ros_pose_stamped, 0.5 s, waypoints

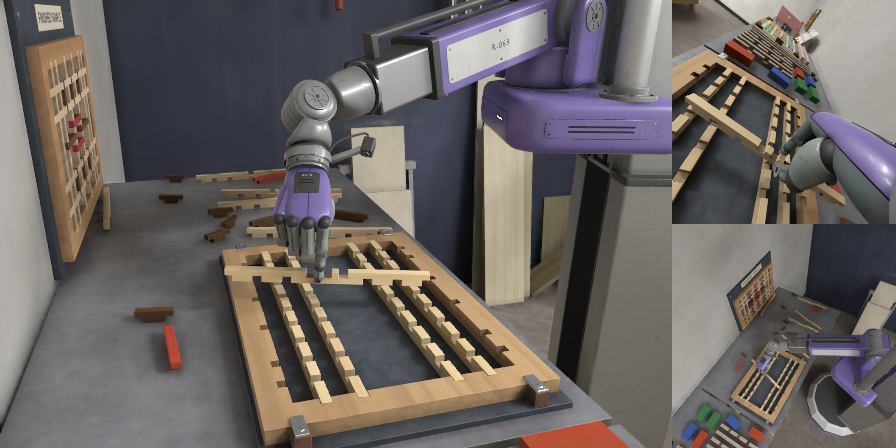R 458 470 877, -2 3 -100, -2 100 3, 0, tips 15 40 121, 16 63 122, 7 33 75, -8 29 68, -17 31 60. Base. Camera 399 1187 1202, 5 -94 -34, -100 -5 0
pose: {position: {x: 0.4575, y: 0.4698, z: 0.8765}, orientation: {x: 0.009, y: -1.000, z: -0.015, w: 0.012}}
gripper: {position: 0.0000}
thumb: {thumb_x: 0.0155, thumb_y: 0.0403, thumb_z: 0.1214}
index: {index_x: 0.0158, index_y: 0.0634, index_z: 0.1224}
middle: {middle_x: 0.0066, middle_y: 0.0333, middle_z: 0.0750}
ring: {ring_x: -0.0081, ring_y: 0.0290, ring_z: 0.0682}
little: {little_x: -0.0171, little_y: 0.0306, little_z: 0.0603}
base: {forward: 0.0000, left: 0.0000, turn_left: 0.000}

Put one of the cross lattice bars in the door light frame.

pose: {position: {x: 0.4086, y: 0.5011, z: 0.8612}, orientation: {x: 0.144, y: -0.989, z: -0.018, w: 0.024}}
gripper: {position: 0.0005}
thumb: {thumb_x: 0.0154, thumb_y: 0.0461, thumb_z: 0.1191}
index: {index_x: 0.0165, index_y: 0.0583, index_z: 0.1215}
middle: {middle_x: 0.0066, middle_y: 0.0332, middle_z: 0.0746}
ring: {ring_x: -0.0084, ring_y: 0.0288, ring_z: 0.0672}
little: {little_x: -0.0165, little_y: 0.0309, little_z: 0.0616}
